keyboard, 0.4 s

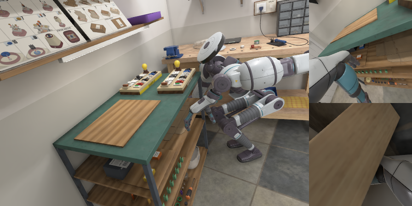R 12 1242 2198, 18 -58 80, 13 81 57, 105, tips 30 58 150, 38 177 119, 6 188 128. L 130 604 875, -1 100 -1, 100 1 9, 119, tips 22 14 152, 30 -130 154, 6 -130 154. Base. Camera 1385, -9 44 89, 98 20 0

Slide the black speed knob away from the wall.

R> a5 f2 s19 z2 middle 1 5 -8
